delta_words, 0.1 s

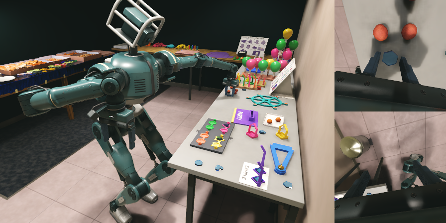R -166 430 674, 0 100 0, -90 0 44, 100. L 488 625 1667, 0 100 1, 77 0 -64, 45. Base. Camera 1349, 0 42 91, 100 -1 0

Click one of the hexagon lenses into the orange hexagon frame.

R tipaway 0 L tipaway 0 close 40 B500500500
